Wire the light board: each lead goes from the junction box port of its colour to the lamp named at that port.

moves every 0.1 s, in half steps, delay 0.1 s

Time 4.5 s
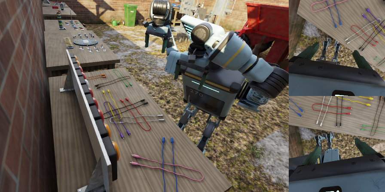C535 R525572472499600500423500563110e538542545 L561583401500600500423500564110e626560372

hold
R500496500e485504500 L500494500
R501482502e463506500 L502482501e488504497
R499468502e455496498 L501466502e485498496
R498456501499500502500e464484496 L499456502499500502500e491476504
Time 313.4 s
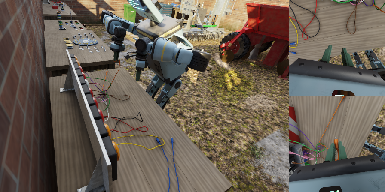C535 R457623542484598491556516581012e429557613 L503616462491600499495500600032e580568434

R503496465503440529500
R501498464505442530500
R500498462509442530500
R496500457511442531500e521482457
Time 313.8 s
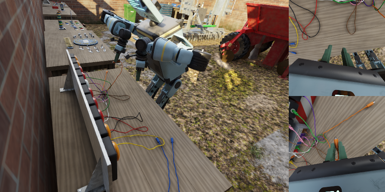C535 R458623534469593483510521597012e431555605 L503616462491600499495500600032e580568434

R494502452513444532500e525478454
R489502444513448532500
R484504437513454530500
R477504433511466522500
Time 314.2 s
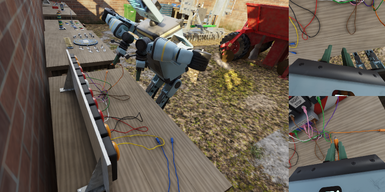C535 R456623522455586476466508594012e436551595 L503616462491600499495500600032e580568434

R476506439507480513500
R485504465503490506500
R495500488 L500500500
hold
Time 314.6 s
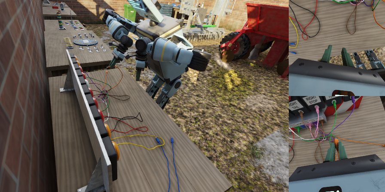C535 R451624512451583474452500588012e440552587 L503616462491600499495500600032e580568434

hold
hold
hold
B500501500
B500504500
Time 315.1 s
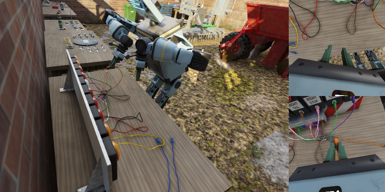C535 R452624512451583473452500588012e440552587 L503616462491600499495500600032e580568434

B500507500
B500511500
B500515500
B501518500
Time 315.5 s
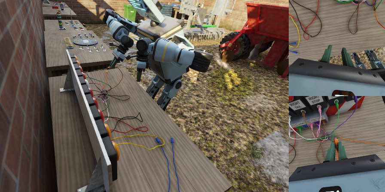C535 R453624509451583473453500588012e441552585 L505616459491600499494500600032e581568431

B501521500
B500524500
B500527500
B500529500
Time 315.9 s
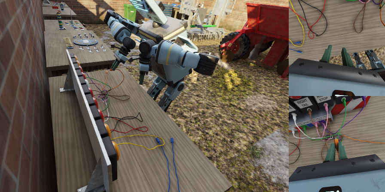C535 R458624500451583473453500588012e445552576 L509616450491600499495500600032e585568423

B501531500
B501533500
B501535500
R500500500 B500536501
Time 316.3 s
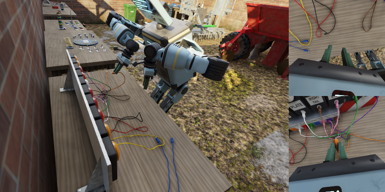C535 R464624487451583473453500588012e452552564 L516616437491600499495500600032e591568411

B500537501
B501538500
B501538500
B501538500
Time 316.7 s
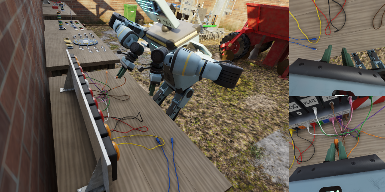C535 R472624473451583473452500588012e459552549 L524616423491600499494500600032e599568396

B501537500
B500536500
B500534500
B501533500
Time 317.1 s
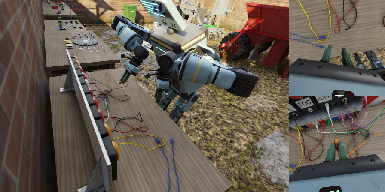C535 R480624458451583473452500588012e467552535 L531616408491600499494500600032e607568381

B501531500
B500529500
B500527500
B501524500
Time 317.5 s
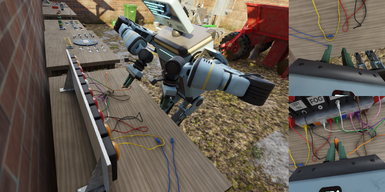C535 R486624446451583473452500588012e473552522 L537616396491600499494500600032e613568369

B501520500
B500517500
B500513500
B500510500
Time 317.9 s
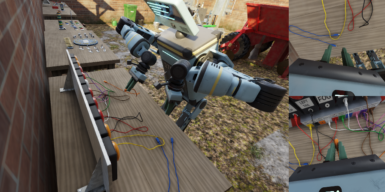C535 R490624438451583473452500588012e477552514 L541616388491600499494500600032e618568361

B500507500
hold
hold
hold
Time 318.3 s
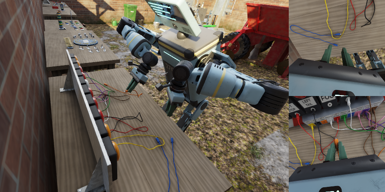C535 R491624436451583473452500588012e479552511 L543616386491600500494500600032e619568358

hold
hold
R492524482
R481548463
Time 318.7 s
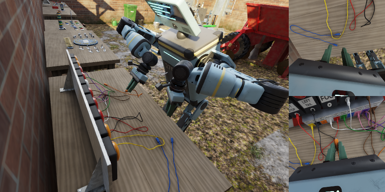C535 R490624436451583473452500588012e479552511 L543616386491600499494500600032e619568358

R475564446
R469570436
R457578441
R443582449
